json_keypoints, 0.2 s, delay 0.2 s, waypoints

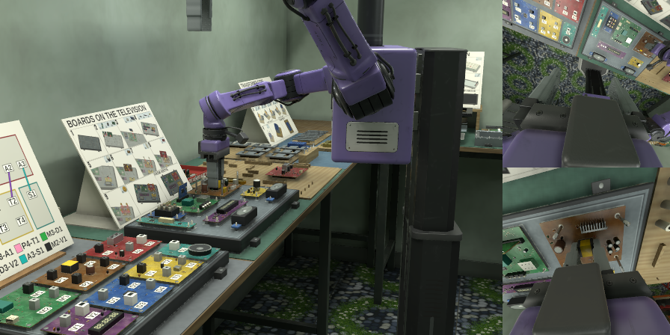R 446 -185 863, 0 0 -100, -22 -98 0, 27. L 407 196 1287, 0 0 -100, 0 -100 0, 94. Base. Camera 133 1513 1275, 12 -97 -21, -99 -13 1
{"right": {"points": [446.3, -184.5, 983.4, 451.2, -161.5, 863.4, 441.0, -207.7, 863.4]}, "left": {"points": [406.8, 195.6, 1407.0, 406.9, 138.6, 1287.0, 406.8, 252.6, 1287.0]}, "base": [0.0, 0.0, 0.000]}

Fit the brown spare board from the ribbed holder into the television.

{"right": {"points": [446.4, -184.5, 983.4, 452.5, -155.2, 863.4, 439.6, -214.0, 863.4]}, "left": {"points": [406.5, 195.6, 1406.0, 406.5, 138.5, 1286.0, 406.5, 252.5, 1286.0]}}
